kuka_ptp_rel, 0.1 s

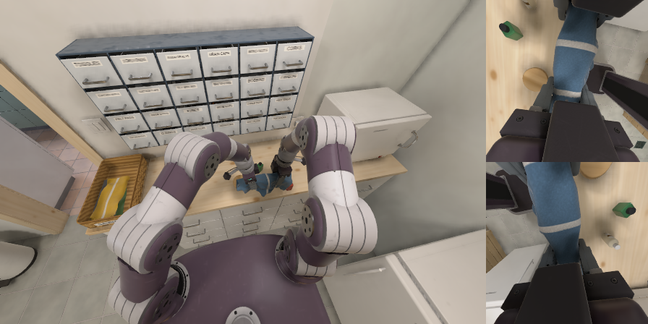R joints 14 6 52 88 7 36 -109, 400 -261 169, 0 7 -100, 100 -1 0, 44. L joints -39 32 25 83 20 33 -68, 401 -139 171, -1 -24 -97, -100 0 1, 48. Torso joints 809. Base. Head -11 52. Camera 16 -17 829, 61 -12 -78, -20 -98 0

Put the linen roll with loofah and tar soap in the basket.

R: PTP_REL {A1 0.04, A2 0.03, A3 0.00, A4 -0.03, A5 0.02, A6 0.01, A7 -0.06}
R: GRIP(41.0)
L: PTP_REL {A1 -0.03, A2 0.05, A3 -0.03, A4 -0.05, A5 -0.04, A6 0.02, A7 0.06}
L: GRIP(44.8)
SET_base({forward -0.8, left 3.4, turn_left 0.00})
